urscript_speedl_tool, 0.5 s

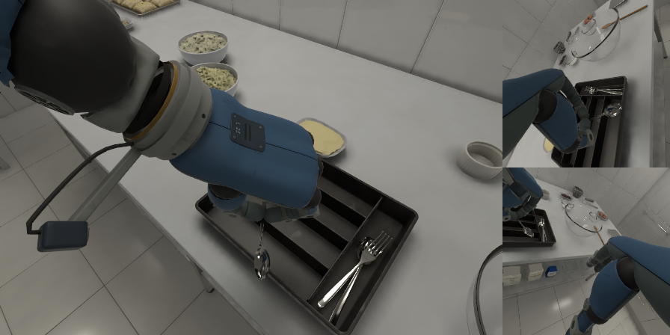R -139 283 -119, 0 100 0, 100 0 5, 154, tips 26 -17 196, 37 167 199, 7 168 200, -22 168 194. L 9 364 220, -1 97 23, -100 -2 2, 0, tips 30 -62 176, 34 -85 178, 11 -70 110, -18 -66 97. Camera 521, -3 76 65, 100 3 0

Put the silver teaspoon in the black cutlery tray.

speedl(in_tool([0.000, 0.000, 0.000, 0.00, 0.00, 0.00]), a=5) # right
rq_move(0) # right
set_thumb([0.000, 0.000, 0.000]) # right
set_index([0.000, 0.000, 0.000]) # right
set_middle([0.000, 0.000, 0.000]) # right
set_ring([0.000, 0.000, 0.000]) # right
speedl(in_tool([0.038, -0.141, -0.008, 0.19, -0.15, 0.65]), a=5) # left
rq_move(255) # left
set_thumb([0.000, 0.000, 0.000]) # left
set_index([0.000, 0.000, 0.000]) # left
set_middle([0.000, 0.000, 0.000]) # left
set_ring([0.000, 0.000, 0.000]) # left
